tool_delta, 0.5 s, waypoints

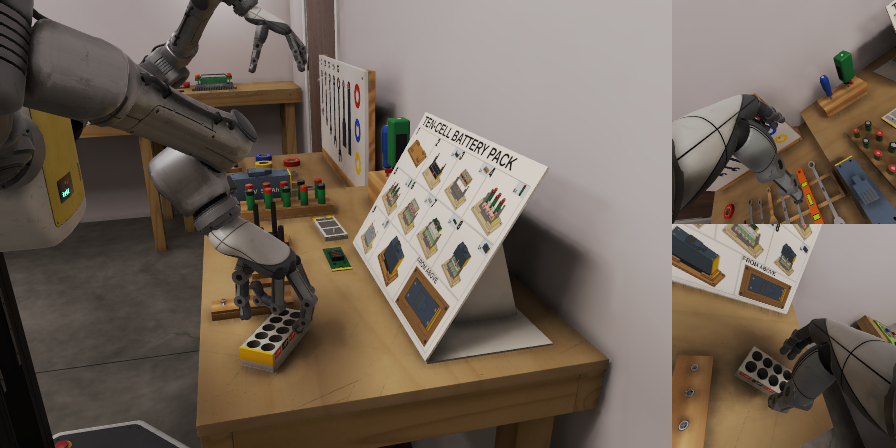R -97 394 665, 0 100 0, 93 0 -37, 68, tips 12 9 134, 25 93 135, 7 92 135, -11 43 71. L -151 122 1404, 0 100 0, -98 0 -21, 104, tips 9 10 133, 25 -112 135, 6 -113 135, -11 -113 131. Base. Camera 448, -1 36 93, 100 2 0

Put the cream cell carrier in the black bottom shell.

R500501521499500500501t500500500i500500500m500500500r500500500 L500500500 B500500500
